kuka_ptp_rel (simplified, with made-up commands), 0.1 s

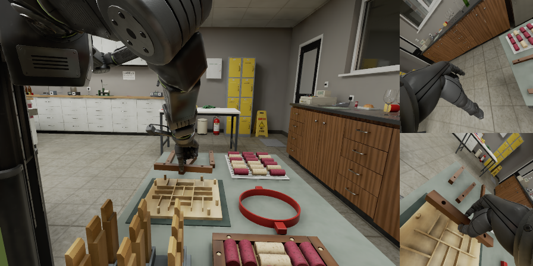R joints 66 64 -110 124 36 -28 27, 360 -158 67, 0 0 -100, 55 84 0, 7, tips 13 25 104, 13 53 105, 6 37 56, -8 34 51, -18 33 46. L joints 49 78 -38 131 64 -79 48, 451 300 324, 0 0 -100, -100 0 0, 61, tips 13 11 103, 13 -89 104, 5 -37 63, -9 -34 56, -18 -32 50. Torso joints 784. Base. Camera 149 -717 301, 42 88 -21, 90 -43 2

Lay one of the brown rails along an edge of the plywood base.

R: PTP_REL {A1 0.31, A2 -1.14, A3 -0.59, A4 -1.06, A5 0.87, A6 0.70, A7 -1.17}
R: GRIP(0.0)
L: PTP_REL {A1 -0.01, A2 0.07, A3 0.02, A4 0.09, A5 0.02, A6 0.01, A7 0.06}
